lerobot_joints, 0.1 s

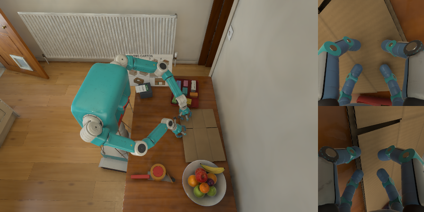R joints 53 8 -64 66 15 -61 108, 573 9 783, 63 12 -76, 66 -59 46, 37, tips 0 -28 122, 22 0 121, 0 22 121, -26 0 122. L joints 65 33 -81 69 -114 52 -99, 583 157 779, 31 -13 -94, -87 -45 -23, 44, tips 0 29 122, 29 0 123, 0 -29 123, -29 0 123. Torso joints 465. Base. Camera 481 -663 2129, -9 55 -83, 98 18 1
{"right_j1.pos": 53.1, "right_j2.pos": 7.9, "right_j3.pos": -63.9, "right_j4.pos": 65.8, "right_j5.pos": 14.8, "right_j6.pos": -61.0, "right_j7.pos": 108.2, "right_grip.pos": 29, "right_thumb_x.pos": 0.0, "right_thumb_y.pos": -28.2, "right_thumb_z.pos": 122.4, "right_index_x.pos": 22.1, "right_index_y.pos": 0.0, "right_index_z.pos": 121.0, "right_middle_x.pos": 0.0, "right_middle_y.pos": 22.1, "right_middle_z.pos": 121.1, "right_ring_x.pos": -26.1, "right_ring_y.pos": 0.0, "right_ring_z.pos": 122.4, "left_j1.pos": 65.2, "left_j2.pos": 33.1, "left_j3.pos": -80.6, "left_j4.pos": 68.6, "left_j5.pos": -113.9, "left_j6.pos": 52.1, "left_j7.pos": -99.0, "left_grip.pos": 35, "left_thumb_x.pos": 0.0, "left_thumb_y.pos": 28.6, "left_thumb_z.pos": 122.4, "left_index_x.pos": 28.7, "left_index_y.pos": 0.0, "left_index_z.pos": 123.3, "left_middle_x.pos": 0.0, "left_middle_y.pos": -28.6, "left_middle_z.pos": 123.2, "left_ring_x.pos": -29.2, "left_ring_y.pos": 0.0, "left_ring_z.pos": 122.8, "t1.pos": 465.1, "forward.pos": 0.0, "left.pos": 0.0, "turn_left.pos": 0.0}

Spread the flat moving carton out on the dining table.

{"right_j1.pos": 53.0, "right_j2.pos": 7.9, "right_j3.pos": -63.9, "right_j4.pos": 65.7, "right_j5.pos": 14.6, "right_j6.pos": -61.0, "right_j7.pos": 108.3, "right_grip.pos": 23, "right_thumb_x.pos": 0.0, "right_thumb_y.pos": -23.0, "right_thumb_z.pos": 121.6, "right_index_x.pos": 18.9, "right_index_y.pos": 0.0, "right_index_z.pos": 120.1, "right_middle_x.pos": 0.0, "right_middle_y.pos": 18.9, "right_middle_z.pos": 120.1, "right_ring_x.pos": -19.1, "right_ring_y.pos": 0.0, "right_ring_z.pos": 120.4, "left_j1.pos": 64.4, "left_j2.pos": 32.4, "left_j3.pos": -81.1, "left_j4.pos": 67.9, "left_j5.pos": -114.5, "left_j6.pos": 51.4, "left_j7.pos": -98.7, "left_grip.pos": 43, "left_thumb_x.pos": 0.0, "left_thumb_y.pos": 39.0, "left_thumb_z.pos": 124.9, "left_index_x.pos": 28.8, "left_index_y.pos": 0.0, "left_index_z.pos": 123.2, "left_middle_x.pos": 0.0, "left_middle_y.pos": -28.7, "left_middle_z.pos": 123.1, "left_ring_x.pos": -36.7, "left_ring_y.pos": 0.0, "left_ring_z.pos": 124.9, "t1.pos": 464.7, "forward.pos": 0.0, "left.pos": 0.0, "turn_left.pos": 0.0}
